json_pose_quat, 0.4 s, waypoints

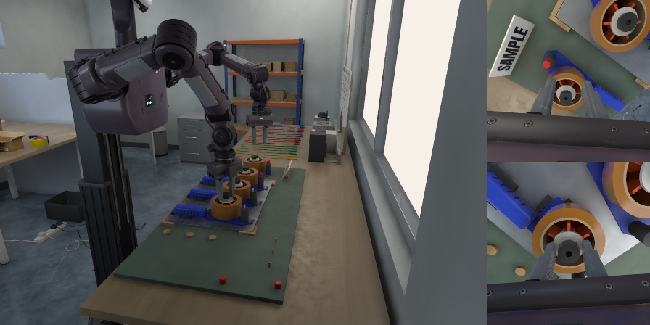R 403 -62 96, 0 0 -100, 60 80 0, 36. L 441 338 177, 0 -1 -100, -88 -48 1, 36. Base. Camera 698 -1017 551, -22 92 -32, 97 23 -1
{"right": {"position": [0.403, -0.062, 0.096], "rotation": [0.001, 0.319, 0.948, -0.001], "gripper": 0.036}, "left": {"position": [0.441, 0.338, 0.177], "rotation": [0.004, 0.861, -0.509, 0.001], "gripper": 0.036}, "base": [0.000, 0.000, 0.000]}

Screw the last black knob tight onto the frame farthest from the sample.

{"right": {"position": [0.404, -0.063, 0.096], "rotation": [0.001, 0.323, 0.946, -0.002], "gripper": 0.020}, "left": {"position": [0.441, 0.337, 0.177]}}
